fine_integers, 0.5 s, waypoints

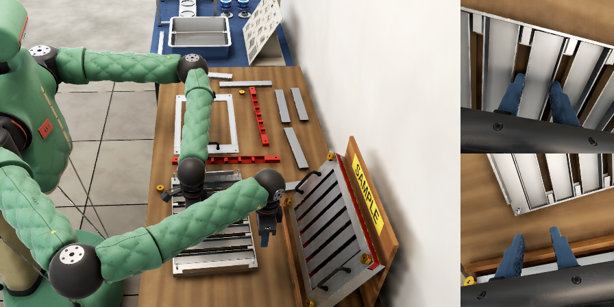R 860 -394 106, 0 0 -100, -5 100 0, 36. L 649 -256 18, 0 0 -100, -11 99 0, 35. Base. Camera 746 -1233 1154, 1 75 -66, 100 0 2
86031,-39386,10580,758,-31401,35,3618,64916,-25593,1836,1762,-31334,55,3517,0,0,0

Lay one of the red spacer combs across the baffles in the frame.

86022,-39397,10599,758,-31394,50,3618,64910,-25612,1871,1759,-31323,37,5017,-1,4,4
